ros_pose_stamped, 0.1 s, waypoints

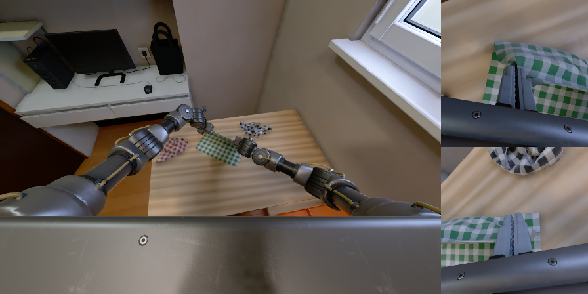R 606 -133 98, 67 -7 -74, -30 -94 -19, 2. L 685 81 95, 35 -16 -92, -43 -90 -1, 2. Base. Head 0 58. Camera 119 0 815, 53 0 -85, 0 -100 0
right_pose: {position: {x: 0.6061, y: -0.1332, z: 0.0979}, orientation: {x: -0.916, y: 0.176, z: -0.359, w: 0.033}}
right_gripper: {position: 0.0019}
left_pose: {position: {x: 0.6853, y: 0.0814, z: 0.0949}, orientation: {x: 0.956, y: -0.215, z: 0.194, w: 0.038}}
left_gripper: {position: 0.0020}
base: {forward: 0.0000, left: 0.0000, turn_left: 0.000}
head: {pan: 0.000, tilt: 1.014}

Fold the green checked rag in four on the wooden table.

right_pose: {position: {x: 0.5708, y: -0.1150, z: 0.0652}, orientation: {x: -0.917, y: 0.162, z: -0.362, w: 0.039}}
right_gripper: {position: 0.0039}
left_pose: {position: {x: 0.6564, y: 0.0969, z: 0.0653}, orientation: {x: 0.961, y: -0.220, z: 0.162, w: 0.037}}
left_gripper: {position: 0.0040}
head: {pan: -0.009, tilt: 1.012}
